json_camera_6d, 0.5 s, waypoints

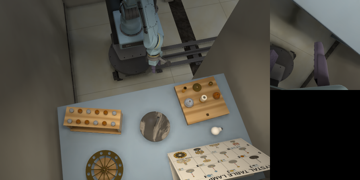R 108 -110 1172, 9 70 71, -45 66 -60, 65. Base. Camera 1947, -2 -35 -94
{"arm": {"position": [0.108, -0.110, 1.172], "rotation": [0.886, 0.264, -0.381, -0.454, 0.660, -0.598], "gripper": 0.065}, "base": [0.000, 0.000, 0.000]}

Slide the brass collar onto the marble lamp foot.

{"arm": {"position": [0.244, -0.069, 1.173], "rotation": [0.513, 0.487, -0.707, -0.851, 0.398, -0.343], "gripper": 0.065}, "base": [0.000, 0.000, 0.000]}
